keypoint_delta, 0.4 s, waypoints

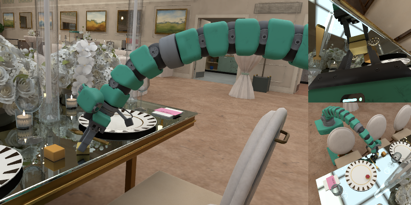R -196 307 694, -48 87 -11, 23 0 -97, 46. Camera 334, 2 23 97, 100 -7 0

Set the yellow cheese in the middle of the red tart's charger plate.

R518459536501500495499500504
